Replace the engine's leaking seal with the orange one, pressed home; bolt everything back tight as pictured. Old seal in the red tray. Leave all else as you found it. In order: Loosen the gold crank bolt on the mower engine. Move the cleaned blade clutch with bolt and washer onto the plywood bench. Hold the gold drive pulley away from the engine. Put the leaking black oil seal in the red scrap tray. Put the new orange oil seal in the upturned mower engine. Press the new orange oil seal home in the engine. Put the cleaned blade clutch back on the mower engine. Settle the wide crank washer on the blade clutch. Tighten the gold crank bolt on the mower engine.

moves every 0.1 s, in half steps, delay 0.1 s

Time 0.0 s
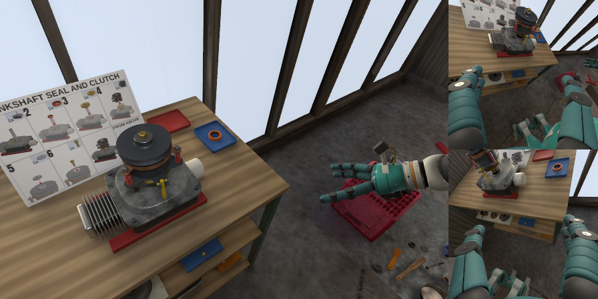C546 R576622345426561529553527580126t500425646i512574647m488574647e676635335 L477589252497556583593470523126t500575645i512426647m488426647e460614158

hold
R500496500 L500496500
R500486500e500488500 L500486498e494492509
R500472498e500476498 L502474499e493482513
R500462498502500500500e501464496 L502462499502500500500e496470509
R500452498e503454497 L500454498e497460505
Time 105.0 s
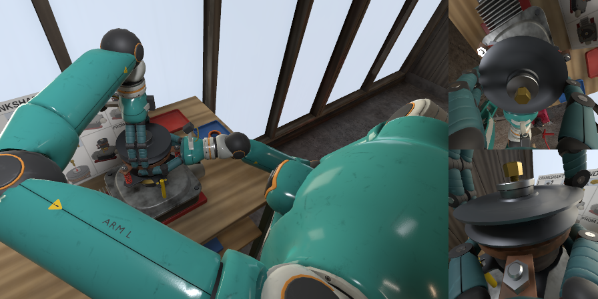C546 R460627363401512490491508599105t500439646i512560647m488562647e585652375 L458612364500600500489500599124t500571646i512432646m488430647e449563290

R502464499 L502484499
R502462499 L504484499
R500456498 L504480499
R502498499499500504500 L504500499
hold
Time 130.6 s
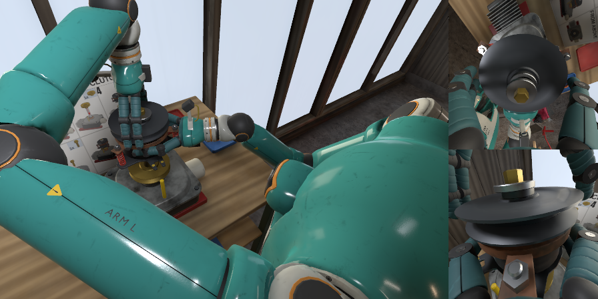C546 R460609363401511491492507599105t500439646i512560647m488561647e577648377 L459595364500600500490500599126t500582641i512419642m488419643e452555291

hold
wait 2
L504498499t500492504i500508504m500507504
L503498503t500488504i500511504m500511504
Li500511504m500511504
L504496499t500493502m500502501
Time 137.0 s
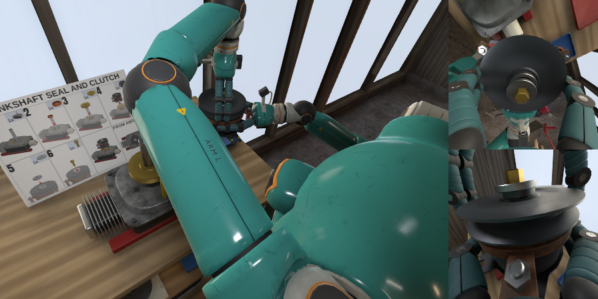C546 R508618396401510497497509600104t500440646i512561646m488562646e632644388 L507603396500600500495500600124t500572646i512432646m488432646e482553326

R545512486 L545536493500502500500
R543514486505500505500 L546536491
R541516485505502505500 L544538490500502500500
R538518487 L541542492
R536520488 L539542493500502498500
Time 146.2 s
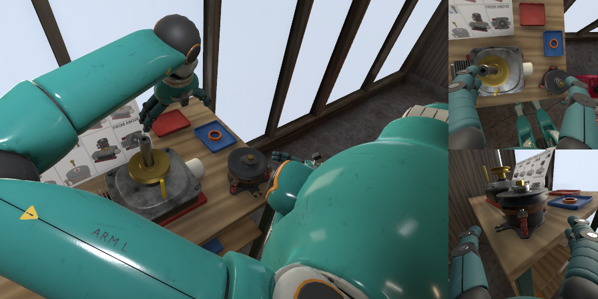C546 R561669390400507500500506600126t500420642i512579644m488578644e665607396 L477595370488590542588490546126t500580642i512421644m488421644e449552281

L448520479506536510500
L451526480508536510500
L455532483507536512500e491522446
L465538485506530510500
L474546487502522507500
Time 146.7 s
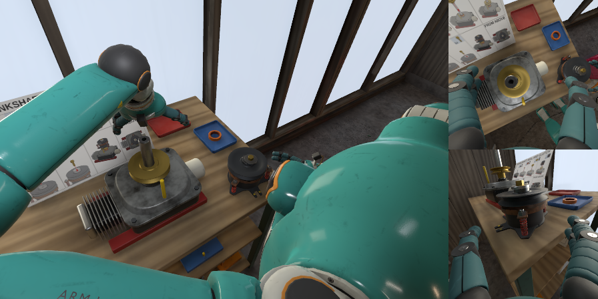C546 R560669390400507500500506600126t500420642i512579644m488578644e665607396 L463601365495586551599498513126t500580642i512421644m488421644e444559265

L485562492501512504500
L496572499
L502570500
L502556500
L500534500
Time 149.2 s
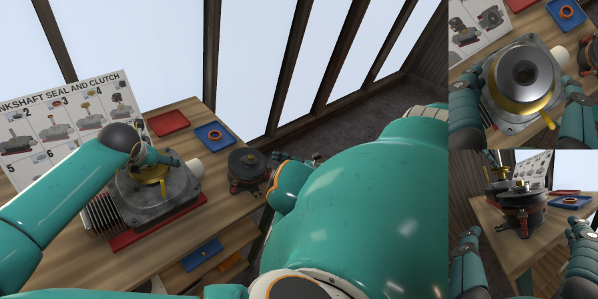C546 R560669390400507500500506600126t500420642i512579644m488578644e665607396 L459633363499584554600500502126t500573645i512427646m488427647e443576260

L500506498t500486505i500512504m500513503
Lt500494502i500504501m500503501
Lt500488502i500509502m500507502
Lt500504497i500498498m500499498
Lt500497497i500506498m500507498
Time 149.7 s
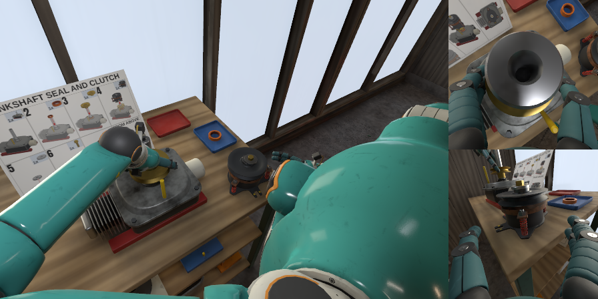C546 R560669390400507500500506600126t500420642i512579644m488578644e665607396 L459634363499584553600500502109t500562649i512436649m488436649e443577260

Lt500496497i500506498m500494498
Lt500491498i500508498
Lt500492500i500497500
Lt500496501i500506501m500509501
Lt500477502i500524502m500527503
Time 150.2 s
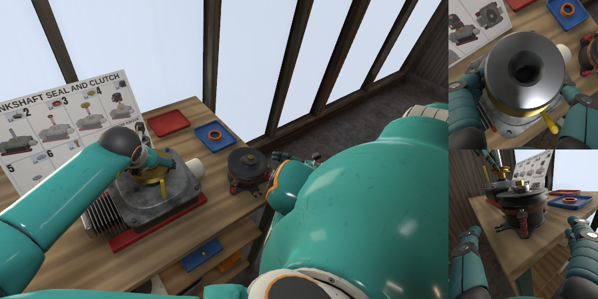C546 R560669390400507500500506600126t500420642i512579644m488578644e665607396 L459634363499585553600500502107t500558645i512437646m488430647e443577260

Lt500459496i500541499m500540501
Lt500452493i500544498m500540500
Lt500450491i500544497m500540499
Li500542497
hold
hold
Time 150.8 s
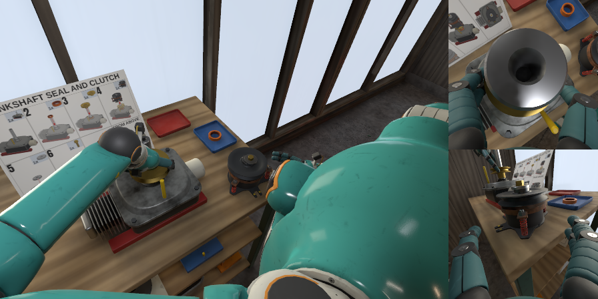C546 R560669390400507500500506600126t500420642i512579644m488578644e665607396 L459635363500585553600499502099t500556646i512441647m488439647e443577260

hold
hold
hold
Rt500502501i500499501m500499501
Rt500503502i500497502m500497502
Rt500504503i500496503m500496503
Rt500504502i500496502m500496502
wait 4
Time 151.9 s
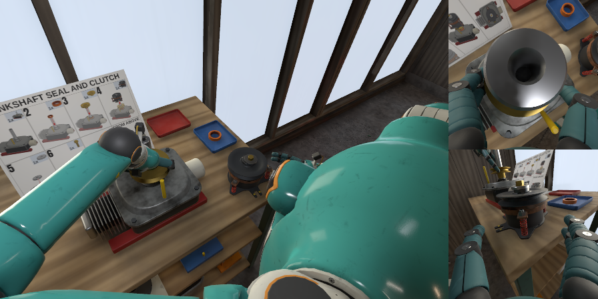C546 R560669390400507500500506600126t500425645i512574647m488574647e665607396 L459635363500585553600499502099t500556646i512441647m488439647e443577260

Rt500508500i500492500m500492500 L500474502e500480502
Rt500512500i500488500m500488500 L500450502e500466500
Rt500511500i500489500m500489500 L500430502
Rt500509500i500489500m500489500 L498418501
Rt500507500i500489500m500489500 L497412503
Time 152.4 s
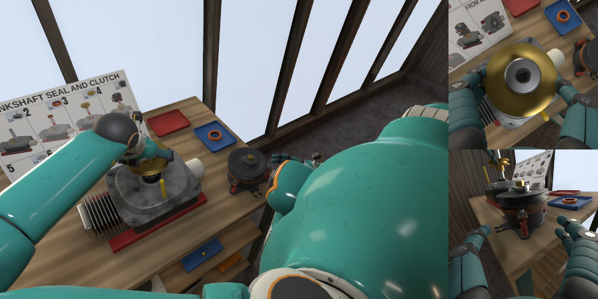C546 R560669390400507500500506600107t500437646i512562647m488561647e665607396 L459624363500585553600499502099t500556646i512441647m488439647e443572260

Rt500506500i500489500m500489500 L497412503
Rt500506500i500489500m500489500 L497412503
Rt500506500i500489497m500489497 L497412503
Rt500507500i500489493m500489493 L493416502
R502498500t500508500i500488488m500488488 L485426494
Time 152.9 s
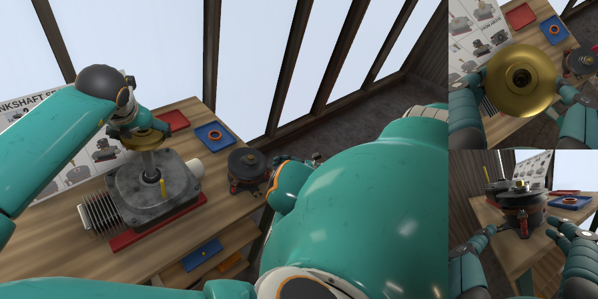C546 R561669390400507500500506600080t500447646i512544645m488544645e665607396 L459602363500584554600499501099t500556646i512441647m488440647e444563260

R509486504502500507500t500509497i500495493m500495493 L469448476
R519470507504500516500t500509494i500497494m500497494 L453468457e504486458
R522450510507498522500t500509490i500499497 L441482446e505492446
R516432512510498527500t500505494 L434488442500500500500e508496442
R489422510510494525500t500504494 L432492442e510500445
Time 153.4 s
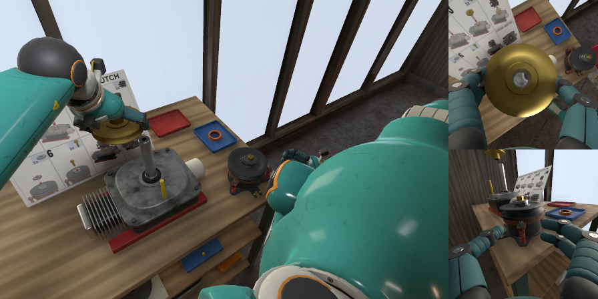C546 R564661392400495499499502600057t500461638i512535634m488535635e666604397 L448592354500584554600500501099t500556646i512441647m488439647e445558251

R462420505511490521500t500504497i500498499m500498499 L432492442e510498451
R436428501514488512500t500509500i500493498m500493498 L434496442e509500455
R419438494514486503500t500500499i500501500m500500499 L437494445e510500461
R410446490513484499500t500498498i500502501m500502501 L449492456e509496471
R408454489512484495500 L465492468
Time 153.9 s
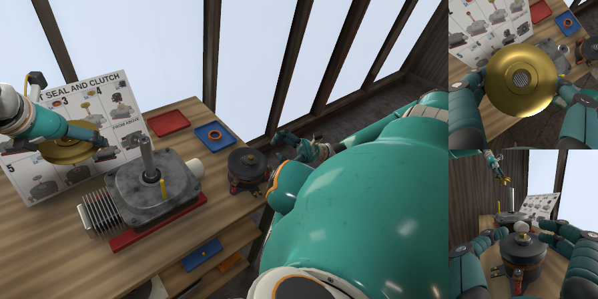C546 R549641392402484487488491599048t500467635i512532633m488532633e662600402 L430591339500585553600499501099t500556646i512441647m488439647e448558238

R406464487511484488500m500502501 L482498483
R403468484512486486500
R402472482514486485500
R400476479515488483500
R400482479515490481500
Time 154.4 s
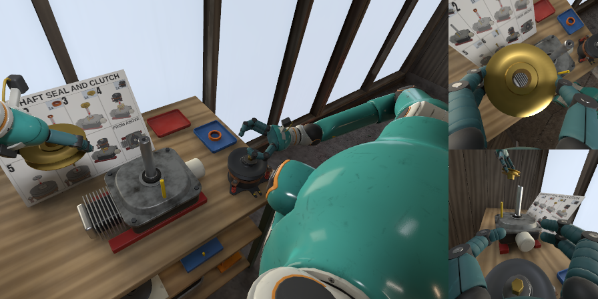C546 R522632387404497472473481594053t500464633i512534634m488534634e649604411 L427591336500585553600500501099t500556646i512441647m488439647e449558235

R401486477516490479500
R399492475516492477500
R400496471516496475500
R401502467518498476500
R402508465521500474500
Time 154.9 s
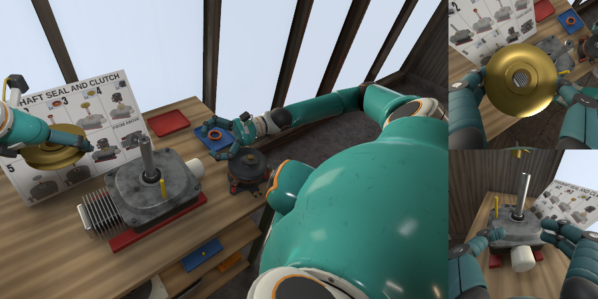C546 R495630380408520467462474589053t500464633i512534634m488534634e623608421 L427591336500585553600500501099t500556646i512441647m488439647e449558235

R404516462521502472500
R409522459521506472500
R419524459517508480500e386520478
R429522462512506484500e402514473
R442518469508504492500e424512473
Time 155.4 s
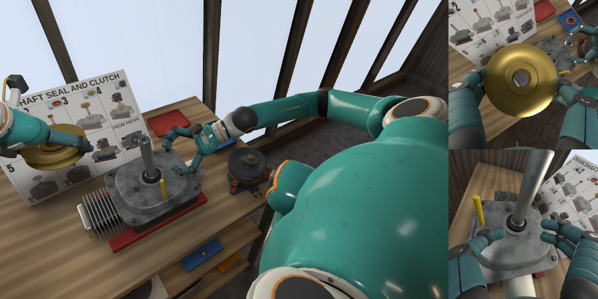C546 R470636369414545475458467585053t500464633i512534634m488534634e590614418 L427591336500585553600500501099t500556646i512441647m488439647e449558235

R451510475e445510474
R460510480
R465506483
R480504491
hold
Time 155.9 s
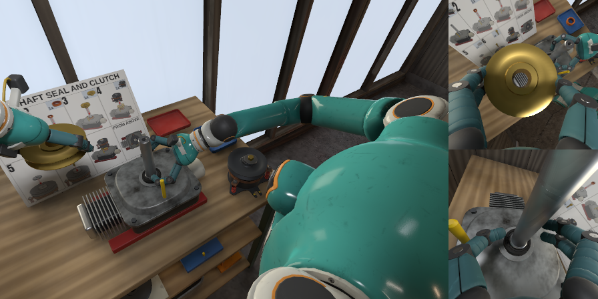C546 R458639363415547477459465584053t500464633i512534634m488534634e574617412 L427591336500585553600500501099t500556646i512441647m488439647e449558235

hold
hold
hold
hold
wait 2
R503512497
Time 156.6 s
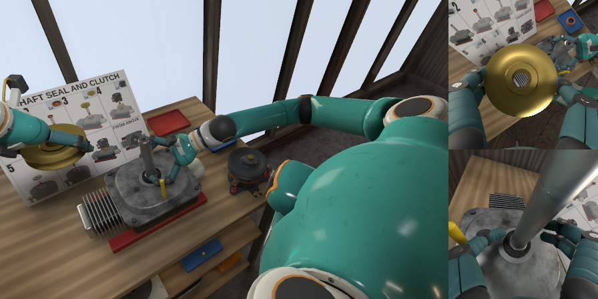C546 R458639363415547478459465584053t500464633i512534634m488534634e574617411 L427591336500585553600500501099t500556646i512441647m488439647e449558235

R506522493498500500500
R505522495
R502516499 Li500544497m500538499
R500516498
R500514498
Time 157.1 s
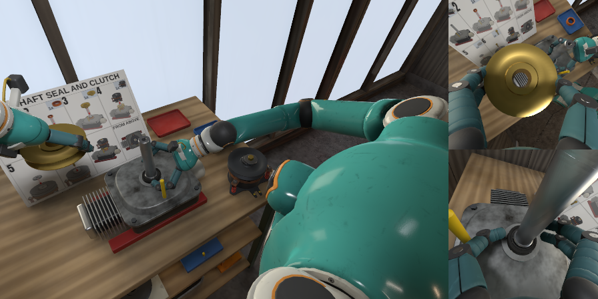C546 R459644362415547477459466585053t500464633i512534634m488534634e575620410 L427591336500585553600500501099t500556646i512441647m488439647e449558235

R502508500
hold
hold
R500502500
hold
R500504500
R500506502
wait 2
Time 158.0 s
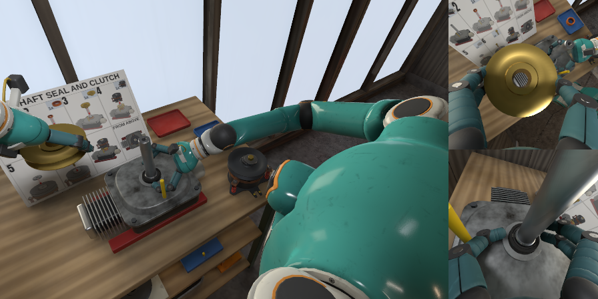C546 R459645362415547477459467585052t500465632i512534634m488534634e575621409 L427591336500585553600500501099t500556646i512441647m488439647e449558235

Rt500509497i500492496m500492496
Rt500512497i500489496m500488496
Ri500490497
Rt500499501i500503501
Rt500494501m500494499
Rt500505498i500503500m500499499
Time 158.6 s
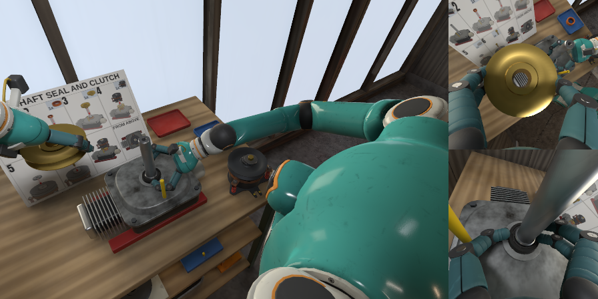C546 R459646362415547477459467585041t500471631i512530633m488527631e575621410 L427591336500585553600500501099t500556646i512441647m488439647e449558235

Rt500516494i500492497m500493496
Rt500526487i500482493m500485492
Rt500530482i500476490m500477488
hold
Rt500527483m500476488
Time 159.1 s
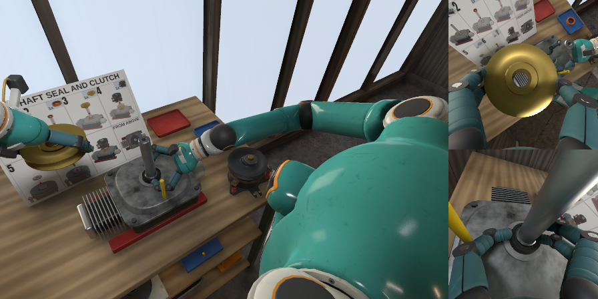C546 R459646361415547477458467585037t500474630i512531632m488526630e575621409 L427591335500585553600500501099t500556646i512441647m488439647e449558235

hold
Ri500478490
hold
hold
R500500500500500500500
hold
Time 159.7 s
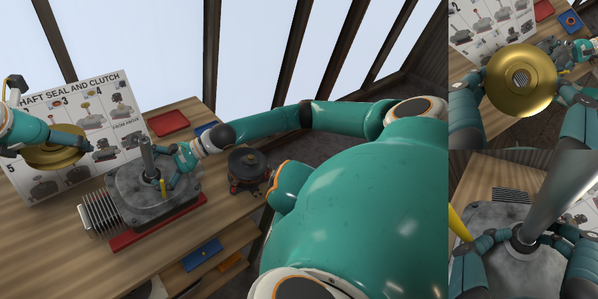C546 R459646361415548476458468585037t500475630i512530632m488526630e575620410 L427591336500585553600500501099t500556646i512441647m488439647e449558235

Rt500527482
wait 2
Rt500519489i500485494m500483493
Rt500505498i500496499m500496499
Rt500499500i500501502m500501500
Rt500497500i500502504m500503500
Rt500496500i500503506m500504500
Rt500493501i500505508m500508503
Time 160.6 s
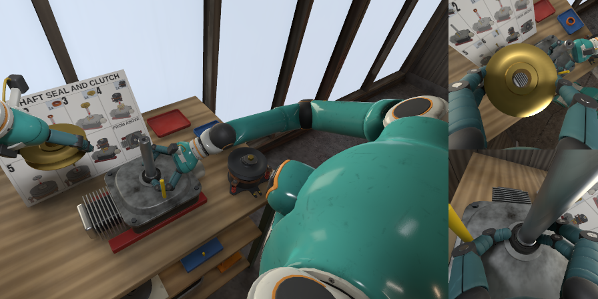C546 R459646361416548476458468585040t500473631i512532635m488527630e575620410 L427591336500585553600500501099t500556646i512441647m488439647e449558235

Rt500492503i500505505m500510506
Ri500502500m500511507
Ri500499495m500511506
Rt500497501i500498494m500505502
R500502500498500500500m500499499
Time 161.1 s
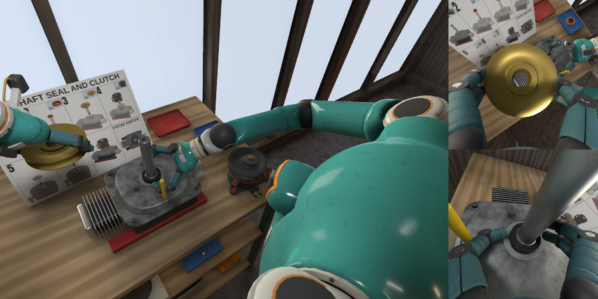C546 R459645362415547476458468585054t500466633i512536638m488539637e575620410 L427591336500585553600500501099t500556646i512441647m488439647e449558235

R500500502495500497500t500495501m500496498
R499498504489500495500
R499496504487500495500
R499494504487500495500t500500501
R499492504487500495500t500502500
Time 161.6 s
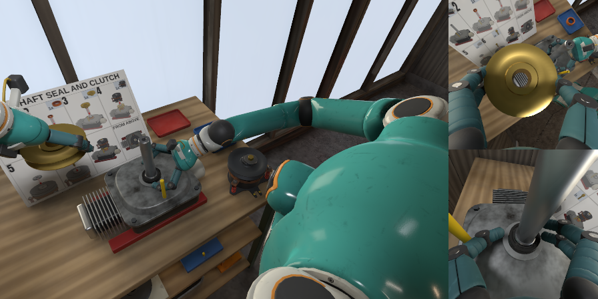C546 R459645362417549472457477587057t500462634i512535635m488536635e575618411 L427591336500585553600500501099t500556646i512441647m488439647e449558235

R499494504491500496500
hold
R500500500498500500500
hold
hold
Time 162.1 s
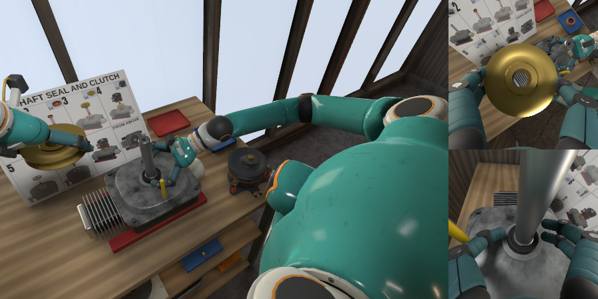C546 R458644363418549469457483589055t500464634i512535635m488536635e574616412 L427591336500585553600500501099t500556646i512441647m488439647e449558235

R502504500
R502510499
R502514499498500500500
R500512498
R500508500
hold
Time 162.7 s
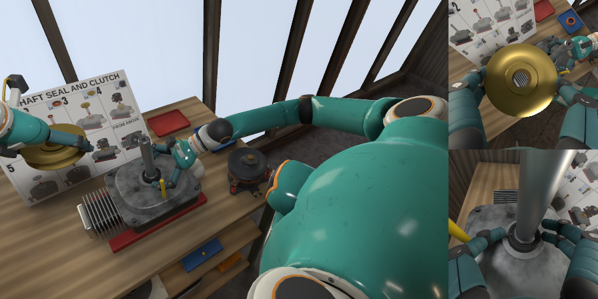C546 R459646363418549469457484589054t500464634i512535635m488536635e575617412 L427591336500585553600500501099t500556646i512441647m488439647e449558235

hold
Rt500504496i500495495m500495495
hold
R500504500t500504497m500501500
Rt500501500i500502500m500500501
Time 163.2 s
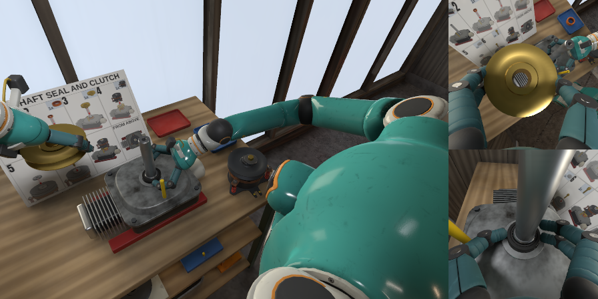C546 R458647363418549469457484589047t500467630i512530631m488533631e575617411 L427591336500585553600500501099t500556646i512441647m488439647e449558235

Rt500502502i500499500m500496499
Rt500506501i500495499m500491497
Rt500510499i500491498m500488496
hold
Rt500510495i500494498m500487496
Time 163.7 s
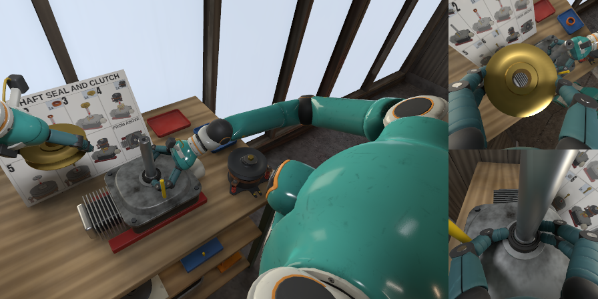C546 R458647363419549469457484589042t500470632i512526630m488533632e574617411 L427591336500585553600500501099t500556646i512441647m488439647e449558235

R500502500t500509495m500487497
R498502500t500506495i500497499m500489497
Rt500505496i500499500m500491498
Rt500504498i500500501m500492499
Rt500503499i500501501m500493499
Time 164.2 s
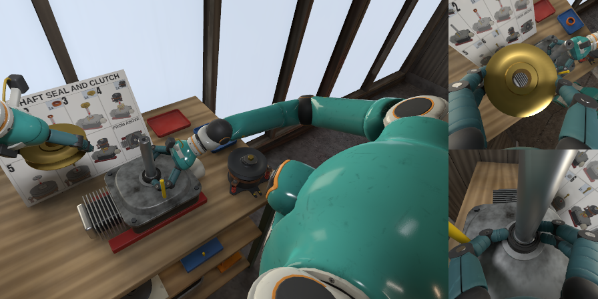C546 R458647363418549469457484589042t500469630i512525630m488533631e574617411 L427591336500585553600500501099t500556646i512441647m488439647e449558235

R500502498
Rt500502499m500494499
Ri500501500
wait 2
R500484498t500502499
R500466498m500495499
R500442498
R502432499
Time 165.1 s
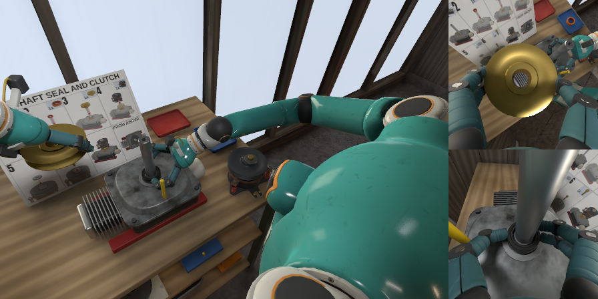C546 R458644363419549469457484589044t500468630i512526630m488533632e574616412 L427591336500585553600500501099t500556646i512441647m488439647e449558235

R502426500
R500424500m500495499
R500424500
R502426500500500498500
R502426500
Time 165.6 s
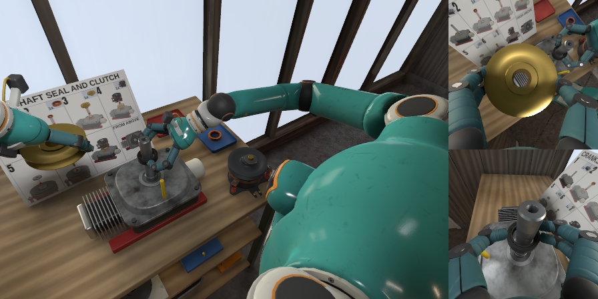C546 R458624363418549469457484589044t500468630i512527630m488532632e571606416 L427591336500585553600500501099t500556646i512441647m488439647e449558235

R500426498
R499432504
R500442515500502500500
R500460539499506498500
R500478566497510495500
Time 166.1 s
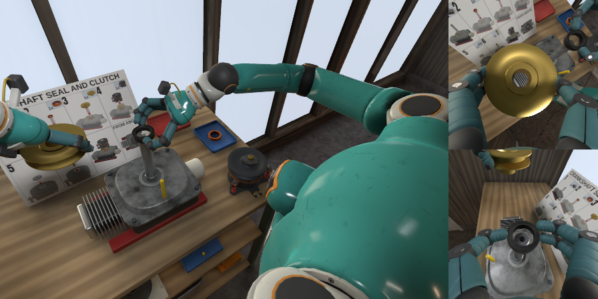C546 R458606364419550470457484589044t500468630i512527630m488532632e569595418 L427591336500585553600500501099t500556646i512441647m488439647e449558235

R499490588497512495500 Li500545497m500537499
R498496598497514495500
R497506602497516495500
R497514602495516495500
R498524600495516495500
